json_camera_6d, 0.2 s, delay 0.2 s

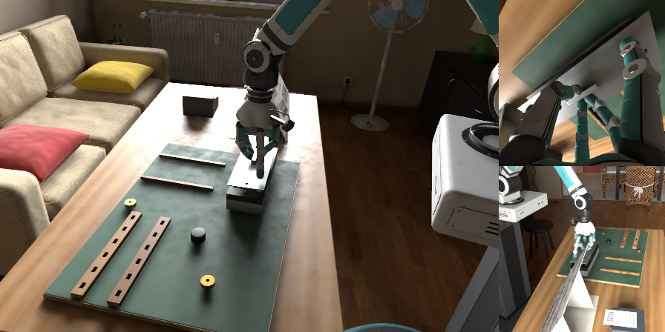R 15 -32 978, -6 85 53, -98 -15 14, 8, tips 0 -12 146, 89 -29 145, 6 10 147, -6 10 146, -89 -29 145. Base. Camera 591, 5 -85 -53
{"arm": {"position": [0.015, -0.032, 0.978], "rotation": [-0.201, 0.510, -0.837, -0.978, -0.154, 0.141], "gripper": 0.008, "thumb": [0.000, -0.012, 0.146], "index": [0.089, -0.029, 0.145], "middle": [0.006, 0.010, 0.147], "ring": [-0.006, 0.010, 0.146], "little": [-0.089, -0.029, 0.145]}, "base": [0.000, 0.000, 0.000]}

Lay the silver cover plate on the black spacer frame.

{"arm": {"position": [0.015, -0.026, 0.981], "rotation": [-0.209, 0.502, -0.839, -0.975, -0.173, 0.139], "gripper": 0.000, "thumb": [0.000, 0.009, 0.131], "index": [0.089, -0.029, 0.145], "middle": [-0.001, -0.008, 0.136], "ring": [0.001, -0.006, 0.135], "little": [-0.090, -0.029, 0.145]}, "base": [0.000, 0.000, 0.000]}
